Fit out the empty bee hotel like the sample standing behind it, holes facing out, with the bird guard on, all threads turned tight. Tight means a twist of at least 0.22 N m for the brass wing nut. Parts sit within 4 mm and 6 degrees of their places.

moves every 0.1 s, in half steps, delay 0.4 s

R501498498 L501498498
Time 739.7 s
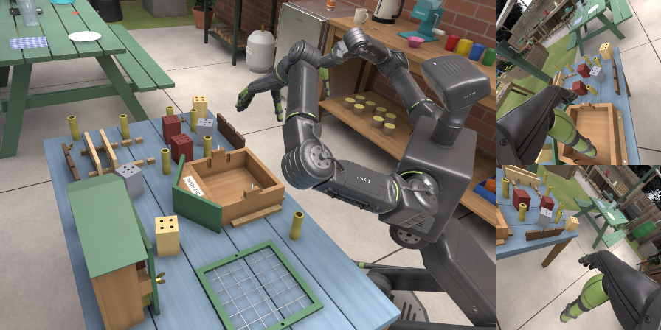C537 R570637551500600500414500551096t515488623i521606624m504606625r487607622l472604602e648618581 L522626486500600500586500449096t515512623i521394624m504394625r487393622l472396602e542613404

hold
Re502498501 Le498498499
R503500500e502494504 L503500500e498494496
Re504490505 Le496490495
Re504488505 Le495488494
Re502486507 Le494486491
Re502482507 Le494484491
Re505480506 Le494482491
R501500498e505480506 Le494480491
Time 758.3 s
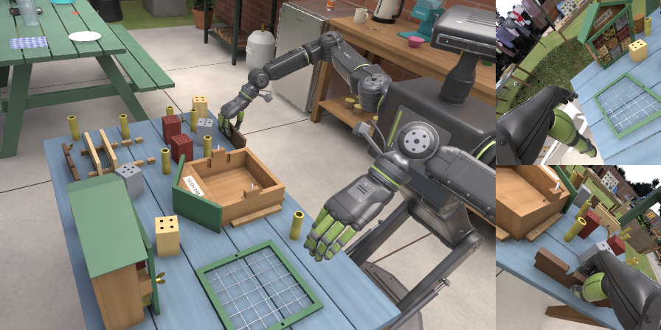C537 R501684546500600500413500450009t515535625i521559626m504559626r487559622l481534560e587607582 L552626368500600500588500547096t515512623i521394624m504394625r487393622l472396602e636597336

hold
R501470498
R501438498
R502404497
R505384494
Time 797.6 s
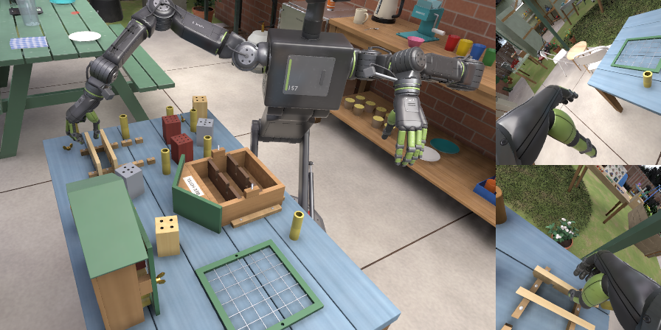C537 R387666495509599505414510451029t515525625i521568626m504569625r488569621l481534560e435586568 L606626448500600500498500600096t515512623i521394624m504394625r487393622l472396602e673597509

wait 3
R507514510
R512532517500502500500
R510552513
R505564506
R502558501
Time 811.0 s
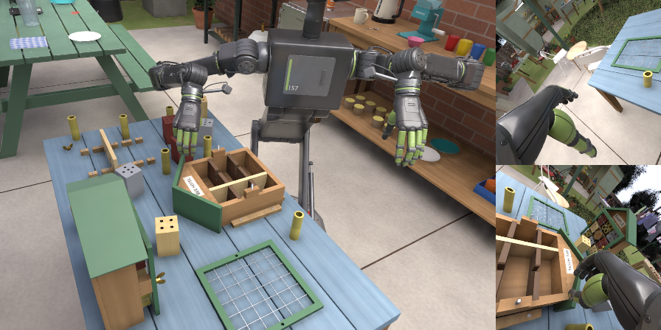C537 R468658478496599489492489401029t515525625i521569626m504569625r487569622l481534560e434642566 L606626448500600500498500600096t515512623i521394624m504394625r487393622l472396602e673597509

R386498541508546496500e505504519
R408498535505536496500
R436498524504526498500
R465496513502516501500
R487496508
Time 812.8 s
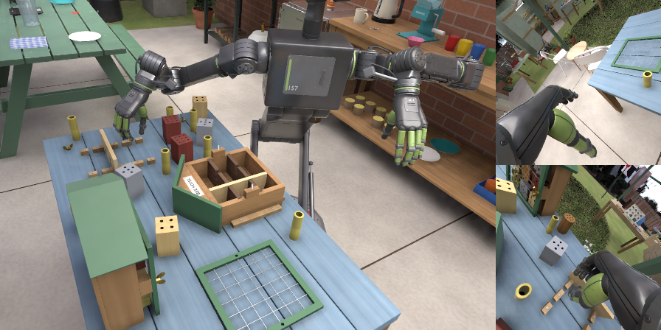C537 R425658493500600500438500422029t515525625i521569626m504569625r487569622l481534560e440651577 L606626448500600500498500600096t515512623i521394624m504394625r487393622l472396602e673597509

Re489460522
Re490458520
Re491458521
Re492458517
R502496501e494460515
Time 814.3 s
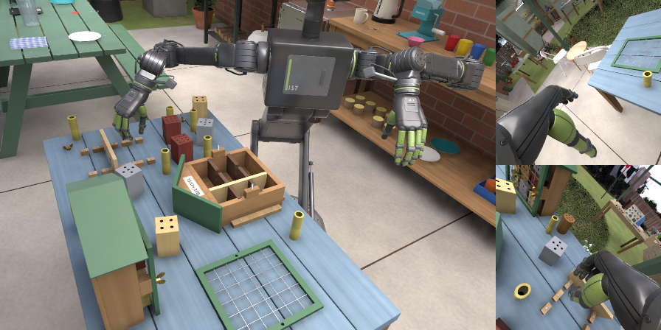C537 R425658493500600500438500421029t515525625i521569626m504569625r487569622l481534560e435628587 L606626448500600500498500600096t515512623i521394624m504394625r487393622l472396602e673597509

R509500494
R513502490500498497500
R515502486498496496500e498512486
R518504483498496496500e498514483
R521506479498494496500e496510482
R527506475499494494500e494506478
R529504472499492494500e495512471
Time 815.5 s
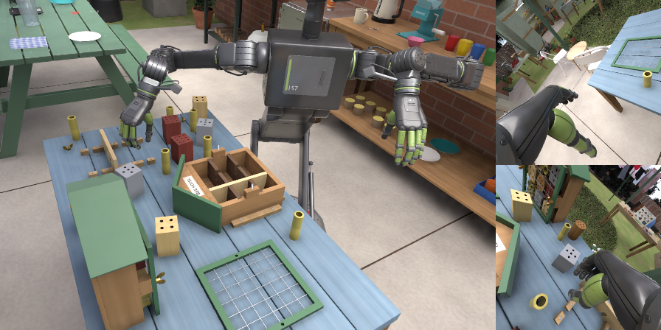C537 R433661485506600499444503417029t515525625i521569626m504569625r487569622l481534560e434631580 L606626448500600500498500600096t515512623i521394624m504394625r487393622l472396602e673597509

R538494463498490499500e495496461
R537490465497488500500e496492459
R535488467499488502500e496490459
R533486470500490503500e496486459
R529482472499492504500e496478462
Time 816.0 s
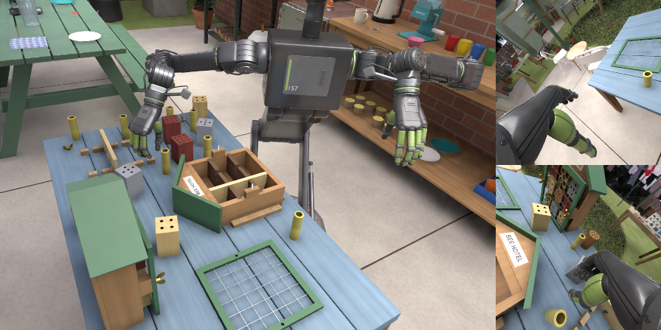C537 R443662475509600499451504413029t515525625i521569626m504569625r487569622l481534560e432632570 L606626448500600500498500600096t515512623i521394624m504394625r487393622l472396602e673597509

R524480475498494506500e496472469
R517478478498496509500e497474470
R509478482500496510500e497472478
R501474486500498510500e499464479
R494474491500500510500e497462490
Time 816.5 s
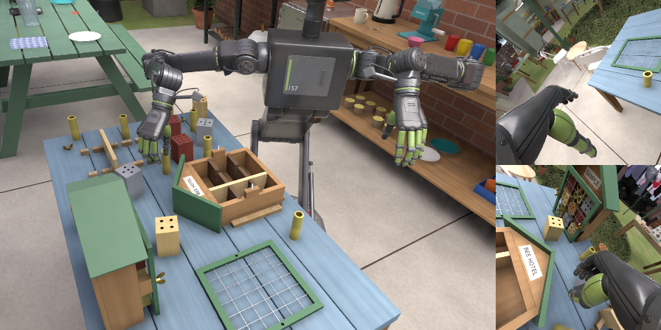C537 R451659466506600500459502409029t515525625i521569626m504569625r487569622l481534560e431628560 L606626448500600500498500600096t515512623i521394624m504394625r487393622l472396602e673597509

R485472496500504510500e498464493
R479472501500506510500e500460500
R471472505499508512500e500460507 Le500500500
R464472511499510512500e499460514
R457472517500514510500e500464520
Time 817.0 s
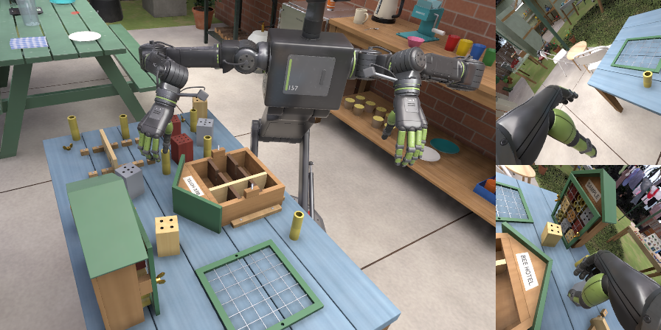C537 R450653462497600500461499408029t515525625i521569626m504569625r487569622l481534560e430619554 L606626448500600500498500600096t515512623i521394624m504394625r487393622l472396602e673596509

R452476524501516508500e501466526
R448476529500516507500e502474527
R446478532498518506500e502480534
R447482537498518503500e503484535
R446486542499520502500e504486538
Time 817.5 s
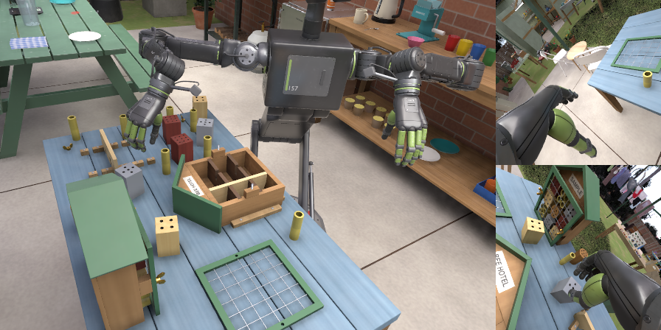C537 R440646464488599501452494413029t515525625i521569626m504569625r487569622l481534560e430608556 L606626448500600500498500600096t515512623i521394624m504394625r487393622l472396602e673596509

R446490545499520502500e504492538
R449496547498520499500e505496536
R452500547497520498500e505502539
R457504547498520496500e505506536
R462506547498518496500e505512534
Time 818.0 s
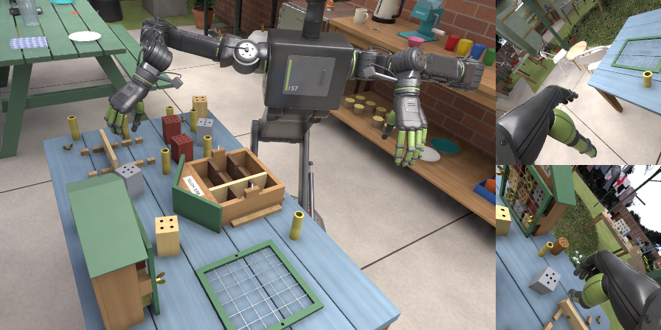C537 R425642474485599502437491422029t515525625i521569626m504569625r487569622l481534560e431602566 L606626448500600500498500600096t515512623i521394624m504394625r487393622l472396602e673597509

R466510545499516494500e505514534
R470514543499516494500e505512529
R474516538498516493500e505514529
R479516534498514493500e505518526
R483516532498512493500e505520524
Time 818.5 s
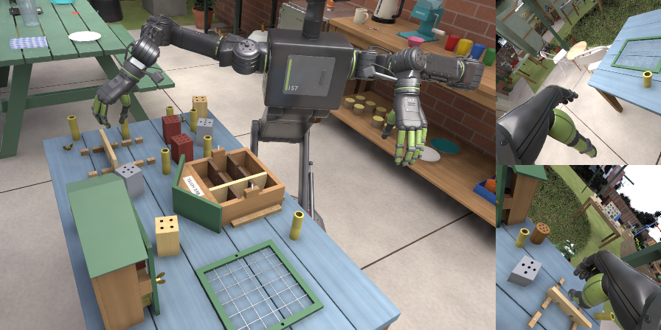C537 R412644486488599502424492435029t515525625i521569626m504569625r487569622l481534560e432603577 L606626448500600500498500600096t515512623i521394624m504394625r487393622l472396602e673596509

R487516528499510494500e504516521
R489516524499508494500e504514515
R493514520499506494500e503514512
R496510515498506496500e503512510
R499508512500504497500
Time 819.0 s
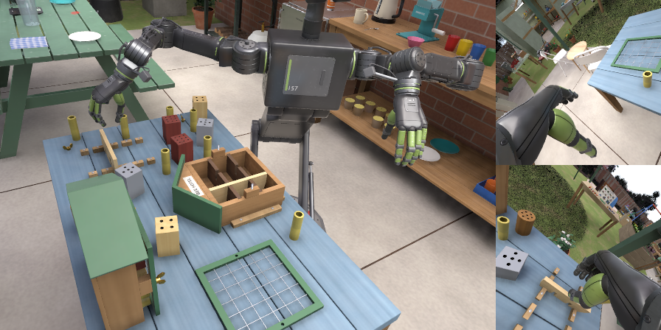C537 R406648495495600501417496445029t515525625i521569626m504569625r487569622l481534560e433608584 L606626448500600500498500600096t515512623i521394624m504394625r487393622l472396602e673597509

R500504507500502497500
R499500504
hold
hold
R481514508
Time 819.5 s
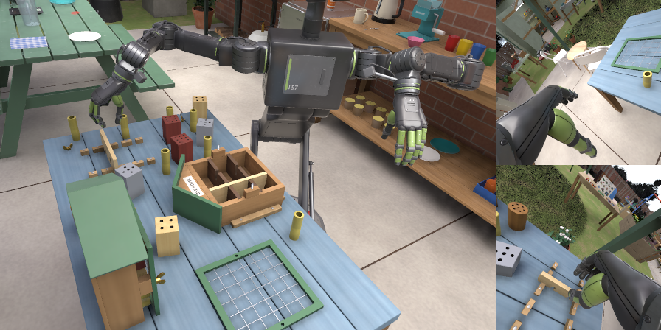C537 R404653500500600500413500450029t515525625i521569626m504569625r487569622l481534560e434611588 L606626448500600500498500600096t515512623i521394624m504394625r487393622l472396602e673596509

R462530514500502500500
R465548513
R482556507
R496540502
R500518500
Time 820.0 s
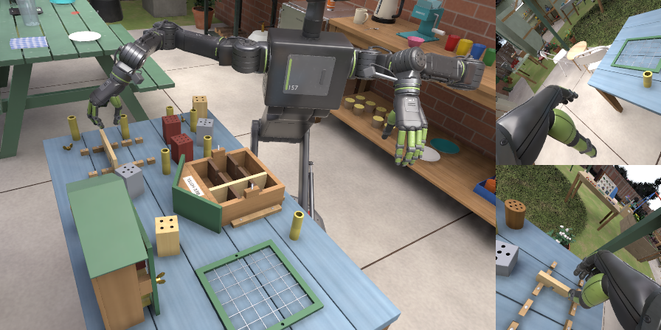C537 R401655501500600500413500450029t515525625i521569626m504569625r487569622l481534560e434611589 L606626448500600500498500600096t515512623i521394624m504394625r487393622l472396602e673596509

hold
R502500501
hold
hold
hold
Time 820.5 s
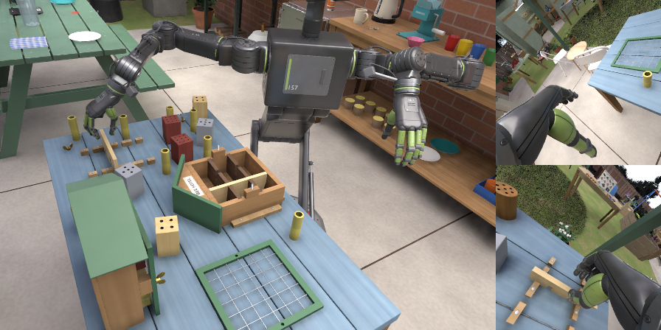C537 R397665502501600500413500451029t515525625i521569626m504569625r487569622l481534560e435610589 L606626448500600500498500600096t515512623i521394624m504394625r487393622l472396602e673596509

R510514507500500503500e502506507
R514536511e502508507
R511556508
R505564504
R502558501
R500542500
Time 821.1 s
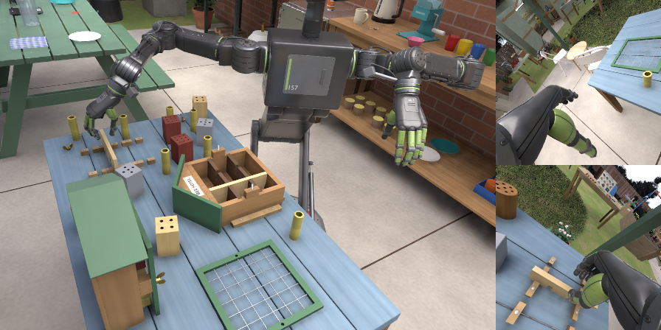C537 R398667503500600500413500451029t515525625i521569626m504569625r487569622l481534560e435611590 L606626448500600500498500600096t515512623i521394624m504394625r487393622l472396602e673596509

R502522501
R502508501
hold
hold
hold
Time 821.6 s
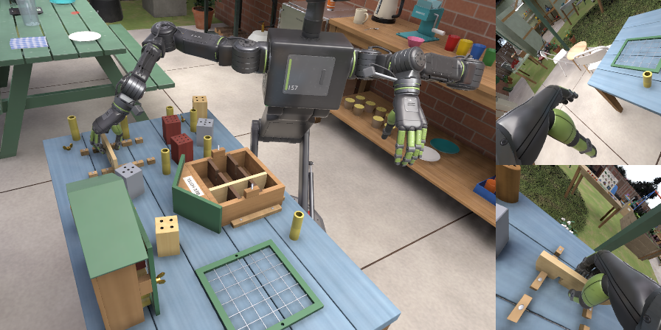C537 R399681504499600500413500451029t515525625i521569626m504569625r487569622l481534560e434612588 L606626448500600500498500600096t515512623i521394624m504394625r487393622l472396602e673596509

Rt500513500i501493500m500491500r500491500
hold
Ri500493501m500491500r500491500
Ri499493500
Rt500504499i499493499m500496499
Rt500506498i500493499m500494498r500497499
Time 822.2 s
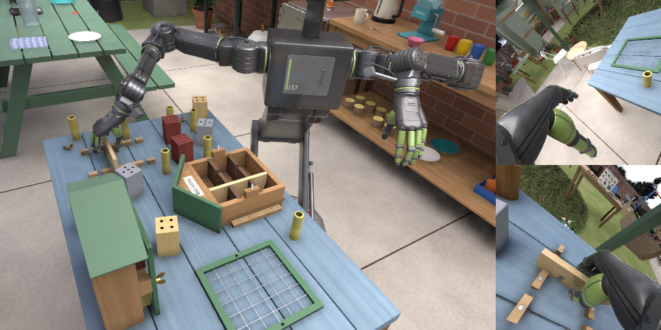C537 R399683504499600500413500451028t515525625i521569626m504569626r487569622l481534560e434612588 L606626448500600500498500600096t515512623i521394624m504394625r487393622l472396602e673596509

Rt501508497i500490498m500494498r500496498
Rt501511496m500493497
Rt501514496i499492498r501497498
Rt501517495r501499499
hold
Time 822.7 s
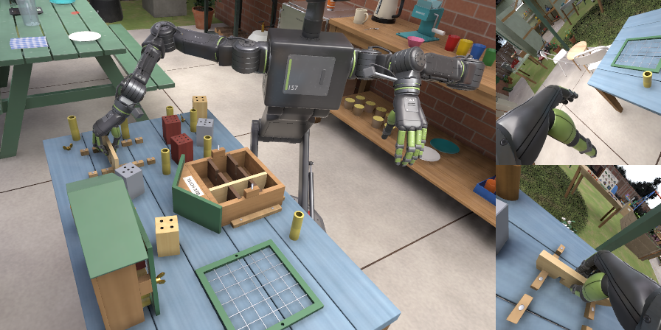C537 R399683504499600500413500451009t515535625i521559626m504559626r487559622l481534560e434612588 L606626448500600500498500600096t515512623i521394624m504394625r487393622l472396602e673596509

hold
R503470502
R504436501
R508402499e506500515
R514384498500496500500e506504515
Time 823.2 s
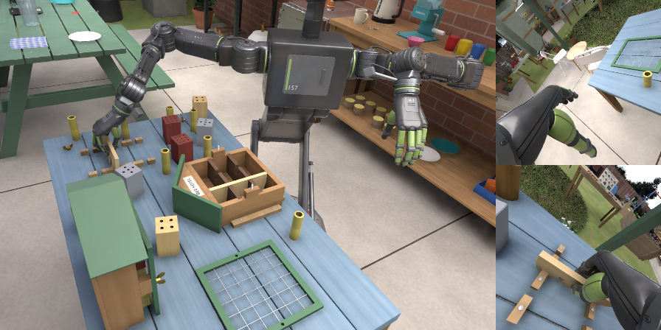C537 R399683504499600500413499451007t515535625i521558627m503558625r488558621l481534560e434612588 L606626448500600500498500600096t515512623i521394624m504394625r487393622l472396602e673596509

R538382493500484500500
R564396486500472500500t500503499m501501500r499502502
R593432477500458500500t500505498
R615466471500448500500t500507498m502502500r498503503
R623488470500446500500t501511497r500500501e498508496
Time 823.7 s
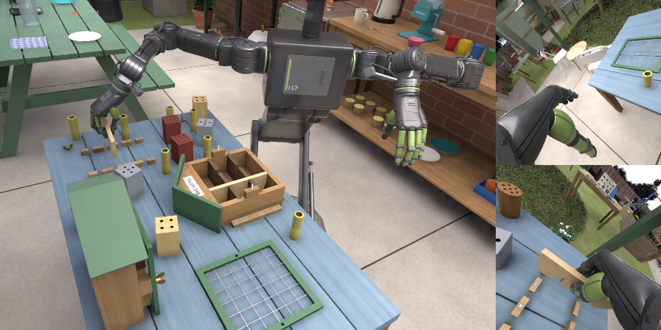C537 R401662503499600500414499449007t515536625i521558627m503558625r488558620l481534560e435611591 L606626448500600500498500600096t515512623i521394624m504394625r487393622l472396602e673597509

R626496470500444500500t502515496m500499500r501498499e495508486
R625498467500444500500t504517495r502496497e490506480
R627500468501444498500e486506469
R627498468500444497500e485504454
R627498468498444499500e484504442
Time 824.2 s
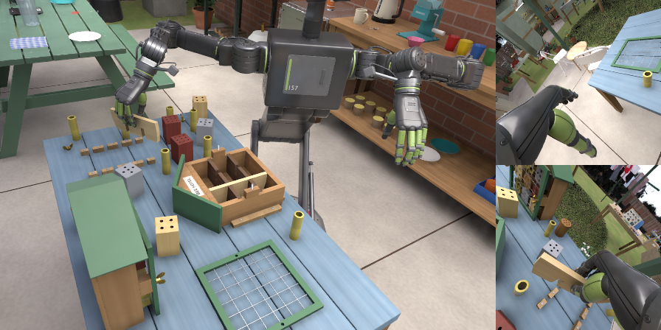C537 R428649496499600500443499418008t514535625i521557627m505560625r487561624l481534560e436611592 L606626448500600500498500600096t515512623i521394624m504394625r487393622l472396602e673596509

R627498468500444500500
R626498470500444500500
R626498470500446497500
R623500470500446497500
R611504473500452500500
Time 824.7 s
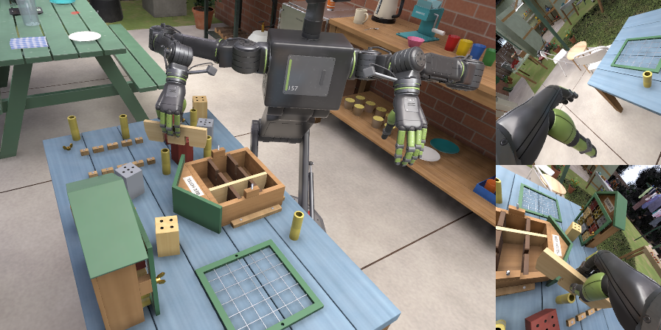C537 R462650488499600500492500400007t516537625i522559627m505560626r488559621l481534560e432612582 L606626448500600500498500600096t515512623i521394624m504394625r487393622l472396602e673596509

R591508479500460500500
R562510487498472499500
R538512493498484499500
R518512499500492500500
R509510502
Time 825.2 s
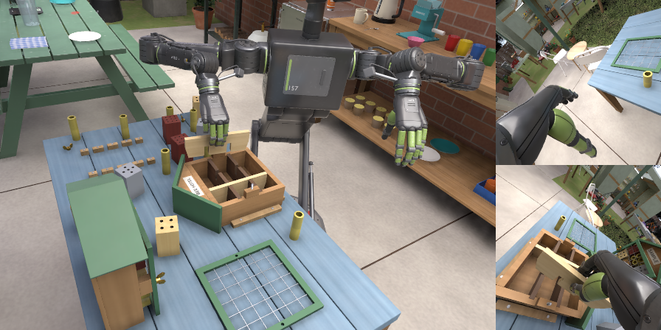C537 R493651480499600500539500408007t516537625i522559627m505560626r488559621l481534560e430613557 L606626448500600500498500600096t515512623i521394624m504394625r487393622l472396602e673596509

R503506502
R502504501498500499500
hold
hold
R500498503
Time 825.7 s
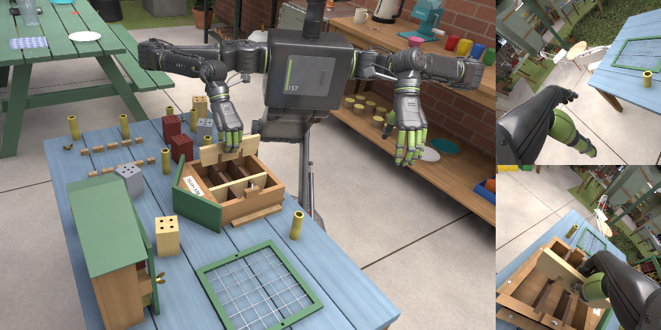C537 R500654478499600500550500413007t516537625i522559627m505560626r488559621l481534560e431615547 L606626448500600500498500600096t515512623i521394624m504394625r487393622l472396602e673596509

hold
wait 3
R500478503497498500500
R499462504493496500500
R498472506488494499500
R498496506488492499500
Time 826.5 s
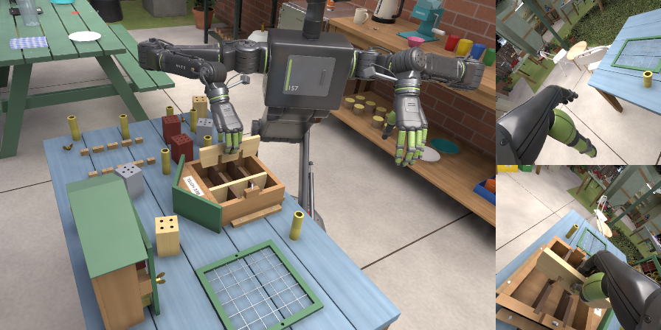C537 R500655478500600499550499413007t516537625i522559627m505560626r488559621l481534560e430615548 L606626448500600500498500600096t515512623i521394624m504394625r487393622l472396602e673596509

R498506503491494498500
R499508502
R502508501
hold
R503500502
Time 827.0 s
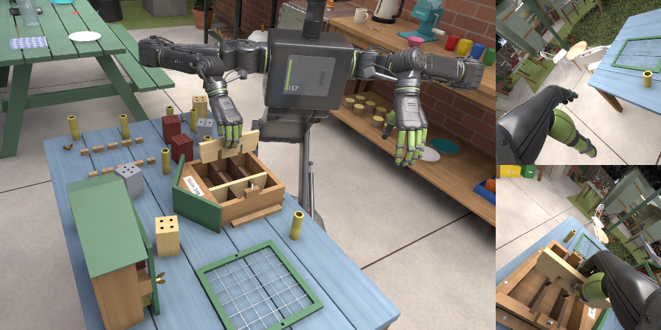C537 R500651478501600493553493416007t516537625i522559627m505560626r488559621l481534560e430614552 L606626448500600500498500600096t515512623i521394624m504394625r487393622l472396602e673596509

R500500503
R500500503
hold
hold
hold
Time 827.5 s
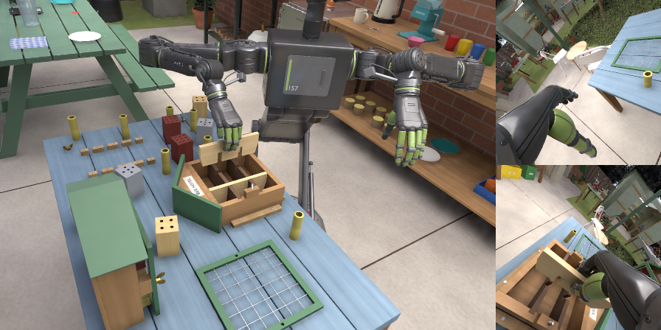C537 R500653478502600491554492416007t516537625i522559627m505560626r488559621l481534560e430614553 L606626448500600500498500600096t515512623i521394624m504394625r487393622l472396602e673596509

hold
R502518501
R503540500498500499500
R502552501
R502556501
R502554501
R502550501
R500540503
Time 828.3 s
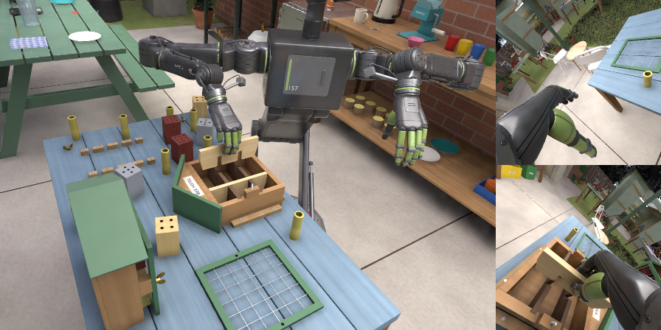C537 R500658478502600491554491416007t516537625i522559627m505560626r488559621l481534560e430614554 L606626448500600500498500600096t515512623i521394624m504394625r487393622l472396602e673596509

R500528503
R502514501
R502508501t498502499m499497499r499501501
Rt497502499m499496498r498501501
Rt496504498m499495497r497501502
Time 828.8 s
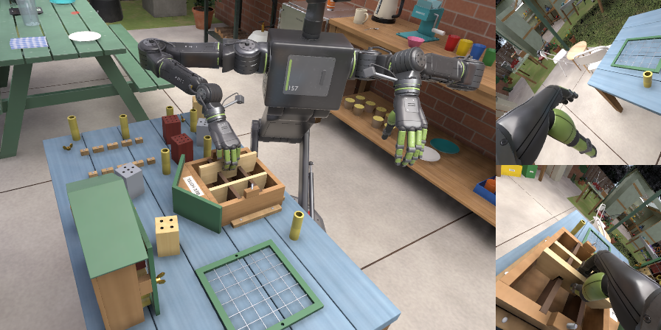C537 R500672478502600491554491417007t516537625i522559627m505560626r488559621l481534560e430616553 L606626448500600500498500600096t515512623i521394624m504394625r487393622l472396602e673596509

Rt496507497m499495497r499500500
R500498503t497511497m500496498r501500500
R498508503t499514496m501497499r502500499
R498520503t502505500m502502502
R498528503t504507499m503502502
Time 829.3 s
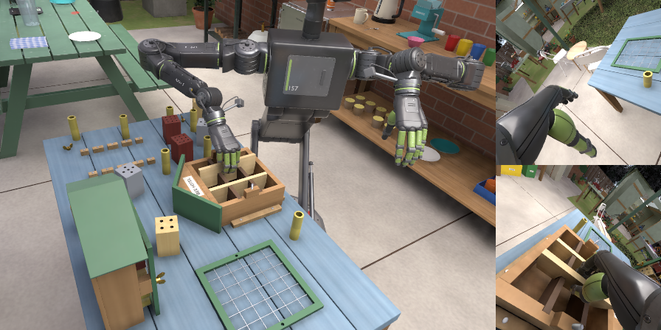C537 R500674478502600491554491417008t515534625i521558627m503558625r486559622l481534560e430616553 L606627448500600500498500600096t515512623i521394624m504394625r487393622l472396602e673596509

R499526502500500503500t504509498
R499516502t504512497r499500500
R499504502500500500500t503513496m499499499
Rt502515495r498500500
R499498502
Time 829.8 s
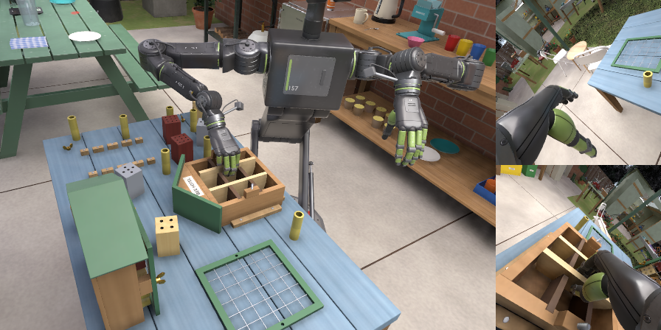C537 R500678478502600491554491417009t515535625i521558627m505559626r488559621l481534560e430617552 L606626448500600500498500600096t515512623i521394624m504394625r487393622l472396602e673596509

Rt499494500i500505501m500506500r500506500
Rt500484499i500507500m501508499r502508499
Rt502485499i499507500m501508499r503508498
Rt500482499i500507500m501506500r503507498
Rt499495500i500502500m500502501r501510499
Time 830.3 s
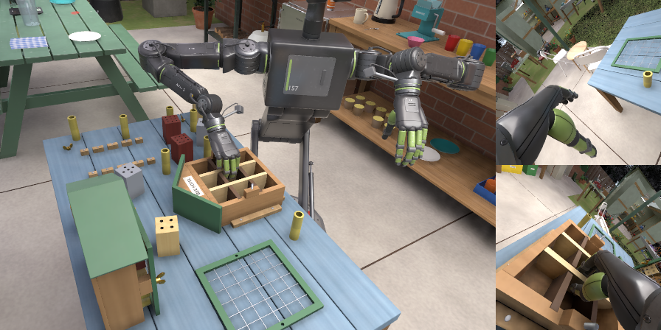C537 R500680478501600491555491417008t515537625i522559627m505560626r487560622l481534560e430617552 L606626448500600500498500600096t515512623i521394624m504394625r487393622l472396602e673596509

Rt499500501i501499500m500500501r499504501
Rt499505500i500499499m499499500r497500502
Rt500505500i500501499r498496502
Rr498495501
Ri500501499r498494501
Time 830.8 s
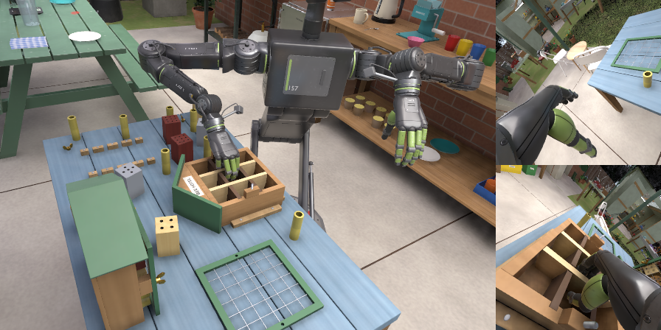C537 R499680478501600491554491417035t516518624i521568628m506569626r490570619l481534560e430617552 L606626448500600500498500600096t515512623i521394624m504394625r487393622l472396602e673596509

Rr498494501
Rr499495500
Rr499497499
R497496500r500501498
R497482500r501505498
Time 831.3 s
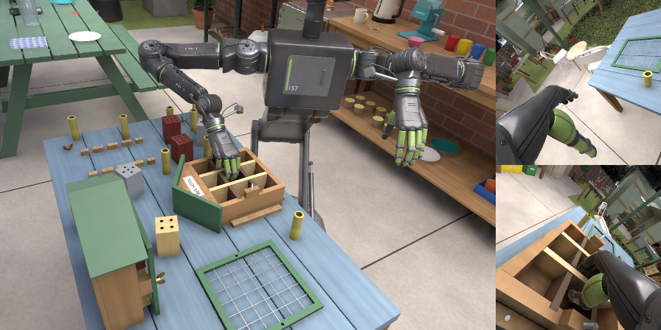C537 R500680478502600491555491417029t515524624i521568626m505568626r487569622l481534560e430617552 L606626448500600500498500600096t515512623i521394624m504394625r487393622l472396602e673596509

R497464500r502507498
R499446502r502509499
R500434503r502508501
R500440503r500500502
R503454502m499500500r499496501
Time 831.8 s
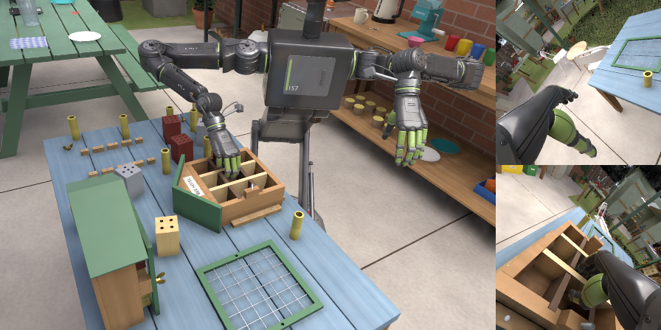C537 R500678478502600491555491417029t515524624i521568626m505568626r488568620l481534560e430617552 L606626448500600500498500600096t515512623i521394624m504394625r487393622l472396602e673596509

R503474502i500501500r498494501
Rr499496500
hold
hold
Ri500501500
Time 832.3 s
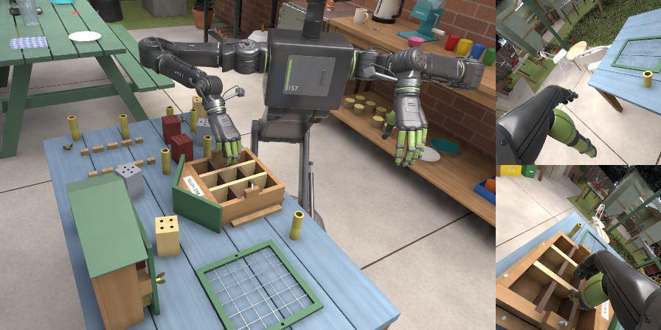C537 R499664478501600491554491417029t515524624i521568626m504568626r488572621l481534560e430615554 L606626448500600500498500600096t515512623i521394624m504394625r487393622l472396602e673596509

Rt500493502i500510502m500505501r500496498
Rt500480502i501522502m501517502r501482487l500501500
Rt500472500i502528500m502529501r502470466l499503500
Rt500471497i502524497m502530499r502475456l499504500
Ri501517496m502522497r501490460l498504500
hold
Ri500504499r500502492
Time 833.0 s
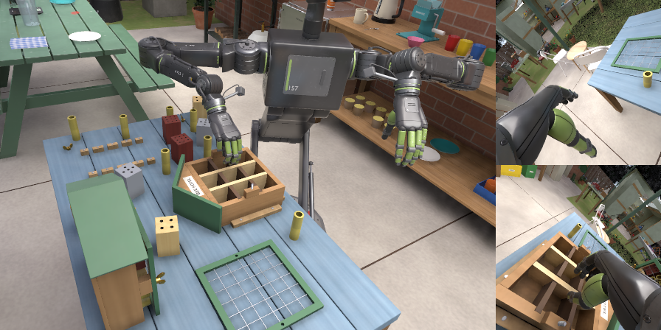C537 R499664478501600491554491417044t515517626i522579628m504574627r488563618l481534560e430615554 L606626448500600500498500600096t515512623i521394624m504394625r487393622l472396602e673596509

Rr500501497
Rr500500498
R499486504500498500500t500510501i500490501m500488500
R497464508500494500500t500511501i500488501m500487500
R486456525502482501500t500514500i500487500m500487500
